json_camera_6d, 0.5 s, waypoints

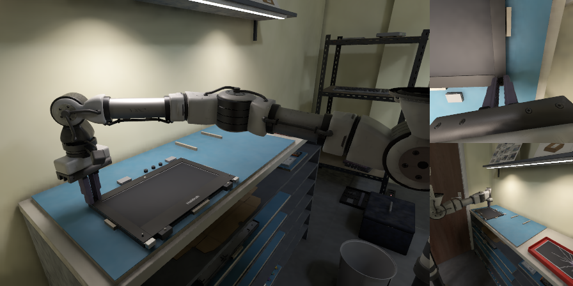R -305 135 595, 2 93 36, -45 33 -83, 11. Base. Camera 376, -2 -93 -36
{"arm": {"position": [-0.305, 0.135, 0.595], "rotation": [0.891, 0.146, -0.429, -0.453, 0.330, -0.829], "gripper": 0.011}, "base": [0.000, 0.000, 0.000]}

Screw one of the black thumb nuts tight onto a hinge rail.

{"arm": {"position": [-0.305, 0.136, 0.595], "rotation": [-0.119, 0.360, -0.925, -0.993, -0.025, 0.118], "gripper": 0.000}, "base": [0.000, 0.000, 0.000]}
